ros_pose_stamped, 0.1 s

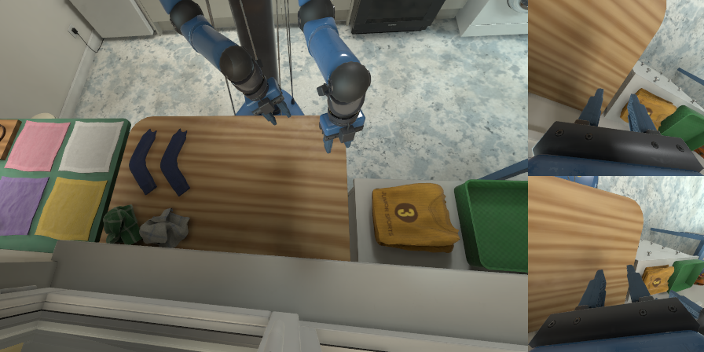R 427 142 398, 4 41 -91, -31 87 38, 39. L 525 308 406, 12 6 -99, -31 95 2, 45. Base. Camera 828 196 1028, -31 -13 -94, -7 99 -12
right_pose: {position: {x: 0.4266, y: 0.1423, z: 0.3981}, orientation: {x: -0.148, y: 0.967, z: 0.202, w: 0.052}}
right_gripper: {position: 0.0389}
left_pose: {position: {x: 0.5248, y: 0.3075, z: 0.4065}, orientation: {x: -0.158, y: 0.985, z: 0.022, w: 0.063}}
left_gripper: {position: 0.0446}
base: {forward: 0.0000, left: 0.0000, turn_left: 0.000}

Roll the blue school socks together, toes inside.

left_pose: {position: {x: 0.5249, y: 0.3075, z: 0.4064}, orientation: {x: -0.158, y: 0.985, z: 0.022, w: 0.063}}
base: {forward: 0.0000, left: -0.0576, turn_left: 0.000}
